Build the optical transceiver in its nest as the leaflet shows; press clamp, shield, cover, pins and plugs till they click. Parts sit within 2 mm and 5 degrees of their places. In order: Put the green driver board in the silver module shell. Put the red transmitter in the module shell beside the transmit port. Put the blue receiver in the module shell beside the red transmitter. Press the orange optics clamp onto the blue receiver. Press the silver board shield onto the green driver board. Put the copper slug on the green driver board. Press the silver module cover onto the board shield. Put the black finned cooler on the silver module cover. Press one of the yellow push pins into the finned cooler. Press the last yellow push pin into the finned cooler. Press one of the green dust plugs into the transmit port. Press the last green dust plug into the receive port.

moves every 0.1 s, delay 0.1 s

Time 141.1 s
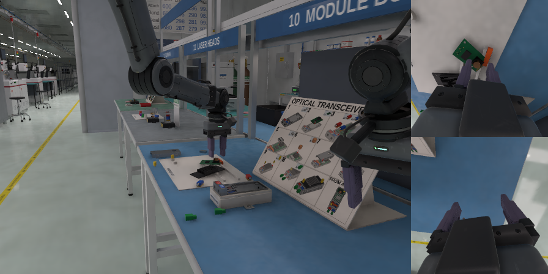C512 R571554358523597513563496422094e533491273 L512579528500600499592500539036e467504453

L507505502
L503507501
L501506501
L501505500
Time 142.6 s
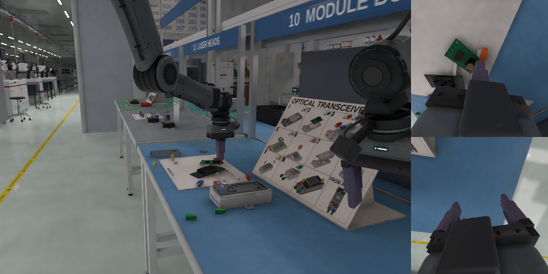C512 R571554358523597513563496422094e533491273 L514583529500600500592500539000e468503455

L496502499
L496503498500500501500
L494503497
L493504497499500502500
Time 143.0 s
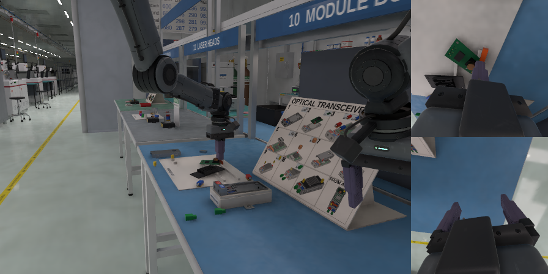C512 R571554358523596513563496422094e533491273 L514583529500600500592500539000e467504454

L492505496
L491505496
hold
L491506496
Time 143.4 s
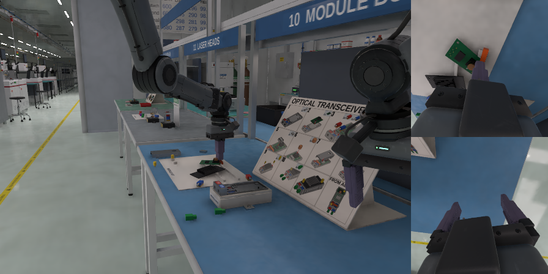C512 R571554358523596513563496422094e533491273 L514583529500600500592500539000e467504454

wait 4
L490506495
L489507495499500503500
L488507494
L486508494498499503500
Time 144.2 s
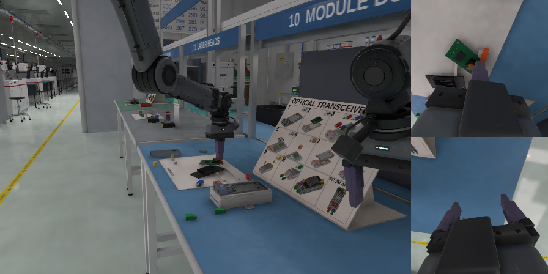C512 R572554358523596513563496422094e533491273 L514583529500600500592500539000e467504454

L484509493
L483510492498500504500
L482510492
L480511491498500505500
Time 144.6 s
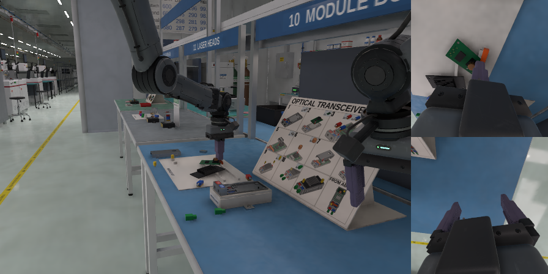C512 R572554358523596513563496422094e533491273 L513583529500600500592500539000e466504453

L479512490
L478512490497499505500
L477513489
hold
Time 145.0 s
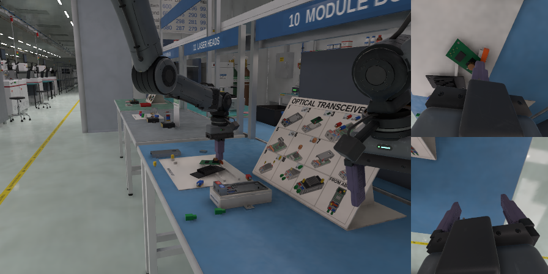C512 R572554358523596513563495422094e533491273 L513583529500600500592500539000e466504453

hold
hold
hold
hold
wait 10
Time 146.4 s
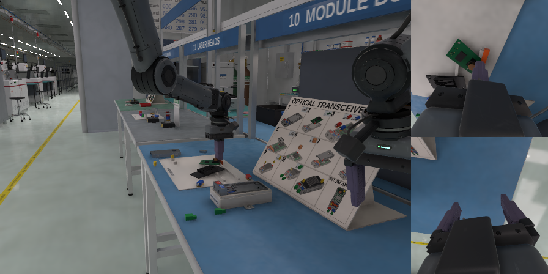C512 R572554358523596513563495422094e533491273 L513583528500600501592499539000e466505453

hold
hold
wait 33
L477513490
hold
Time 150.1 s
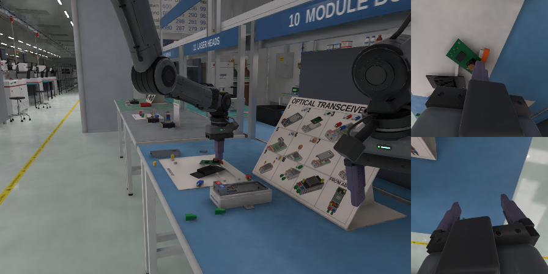C512 R572554358523596513563495422094e533491273 L513583528500600501592499539000e466505453

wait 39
L476513489
hold
L474514488497500506500
L473515488
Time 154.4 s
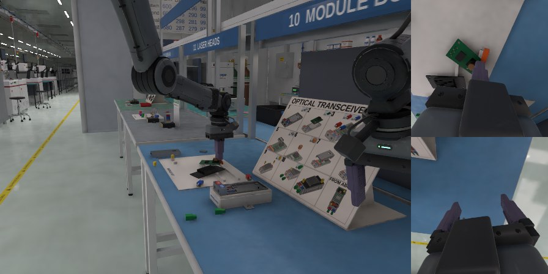C512 R573554358523596513563495422094e533491273 L513583529500600501592499539000e466505453

L471515487496499507500
L470516486
L469517486
L468517486496500507500
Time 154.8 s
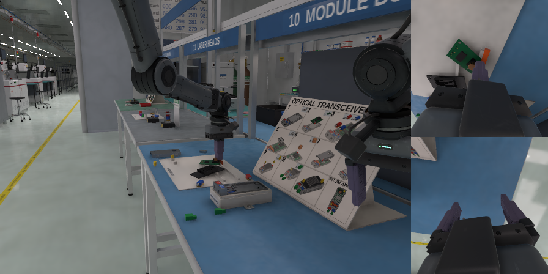C512 R573554358523596513563495422094e533491273 L513583528500600501592500539000e465505452

L468517485496500508500
hold
L467518485
hold
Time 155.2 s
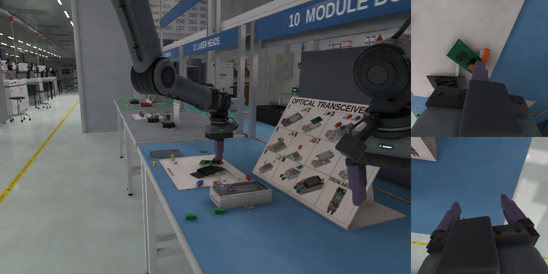C512 R573553359523596513563495422094e533491273 L513583528500600501592500539000e465505452

hold
hold
hold
hold
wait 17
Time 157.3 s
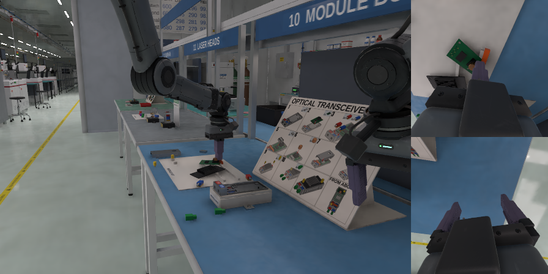C512 R573553359523596513563495422094e533491273 L513583528500600501592500539000e465505452

hold
hold
hold
hold
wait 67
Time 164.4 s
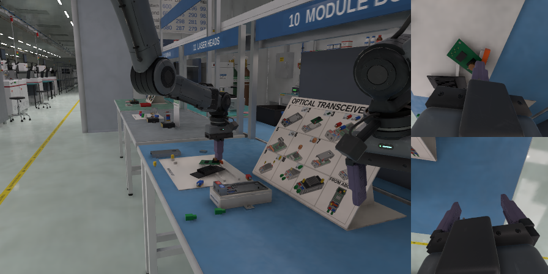C512 R573554359523596513563495422094e533491273 L513583528500600501592500539000e465505452

hold
hold
hold
hold
hold
hold
hold
hold
hold
hold
L467519485
hold
L466520485
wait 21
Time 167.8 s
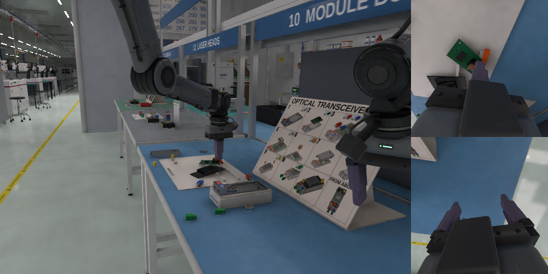C512 R573553359523596513563495422094e533491273 L513583528500600501592500539000e465505452

hold
hold
hold
hold
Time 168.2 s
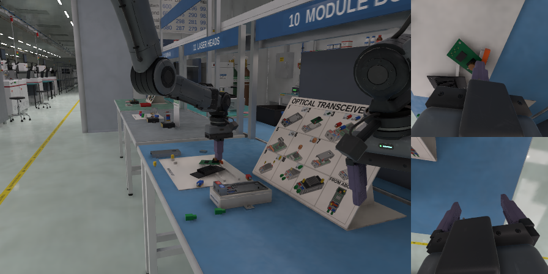C512 R573553359523596513563495422094e533491273 L513583528500600501592500539000e465505452

hold
hold
hold
hold
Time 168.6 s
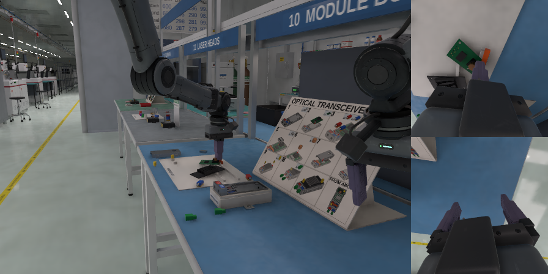C512 R573553359523596513563495422094e533491273 L513583528500600501592500539000e465505452

hold
hold
hold
hold
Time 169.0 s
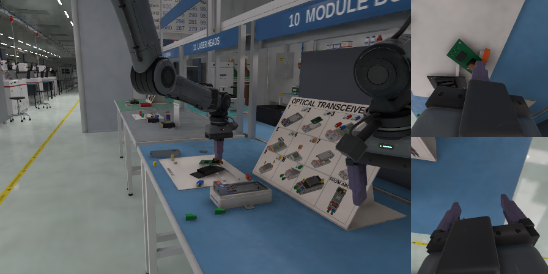C512 R573553359523596513563495422094e533491273 L513583528500600501592500539000e465505452

hold
hold
hold
hold
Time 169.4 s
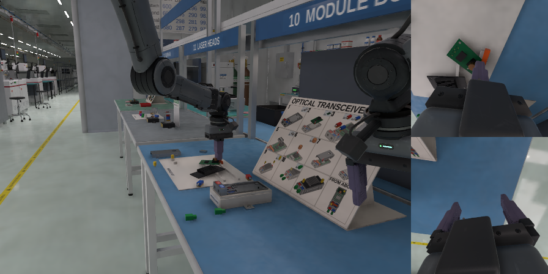C512 R573553359523596513563495422094e533491273 L513583528500600501592500539000e465505452

hold
hold
hold
hold
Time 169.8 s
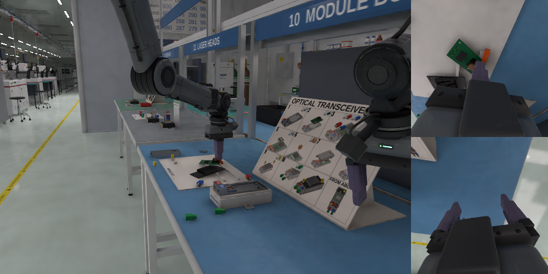C512 R573553359523596513563495422094e533491273 L513583528500600501592499539000e465505452

hold
hold
hold
hold
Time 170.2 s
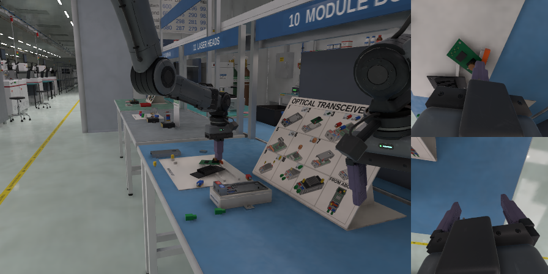C512 R573553359523596513563495422094e533491273 L513583528500600501592500539000e465505452

hold
hold
hold
hold
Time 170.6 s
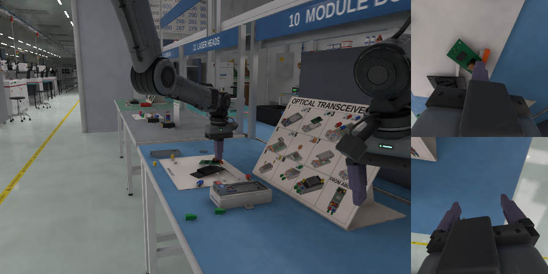C512 R573553359523596513563495422094e533491273 L513583528500600501592499539000e465505452

hold
hold
hold
hold
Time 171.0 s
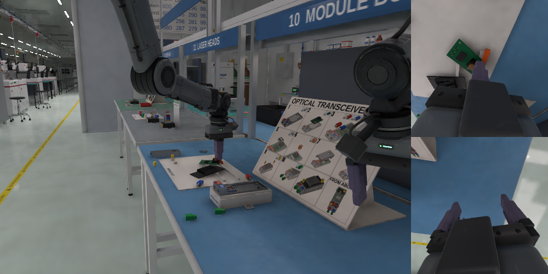C512 R573553359523596513563495422094e533491273 L513583528500600501592499539000e465505452

hold
hold
hold
hold
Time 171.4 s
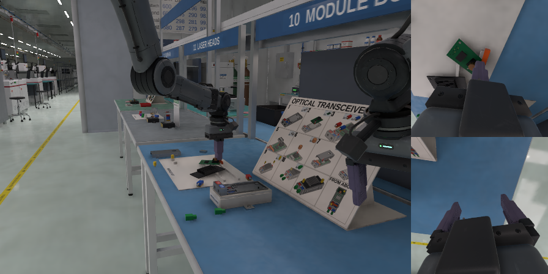C512 R573553359523596513563495422094e533491273 L513583528500600501592499539000e465505452

hold
hold
hold
hold
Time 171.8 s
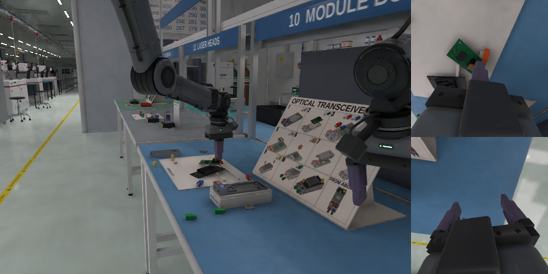C512 R573553359523596513563495422094e533491273 L513583528500600501592499539000e465505452

hold
hold
hold
hold
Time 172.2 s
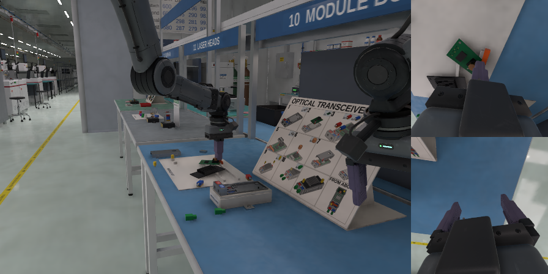C512 R573553359523596513563495422094e533491273 L513583528500600501592499539000e465505452

hold
hold
hold
hold
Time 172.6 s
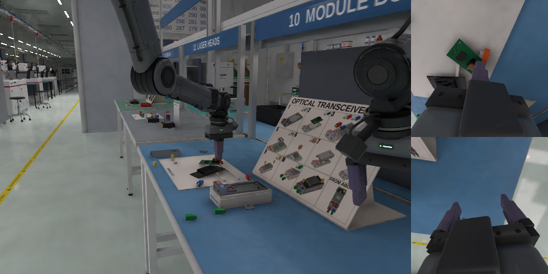C512 R573553359523596513563495422094e533491273 L513583528500600501592499539000e465505452

hold
hold
hold
hold
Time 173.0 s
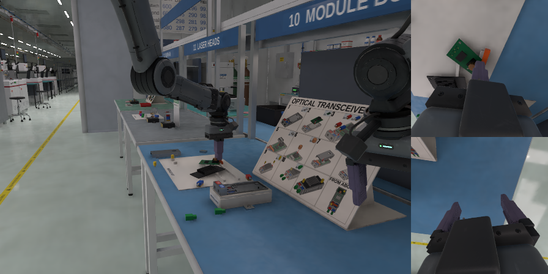C512 R573553359523596513563495422094e533491273 L513583528500600501592499539000e465505452

hold
hold
hold
hold
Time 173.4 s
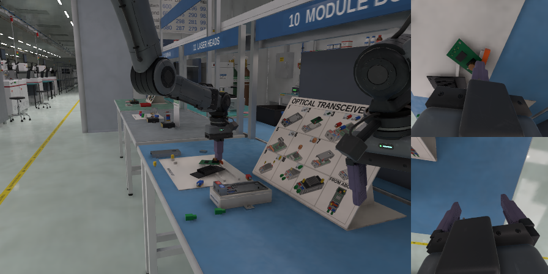C512 R573553359523596513563495422094e533491273 L513583528500600501592499539000e465505452

hold
hold
hold
hold
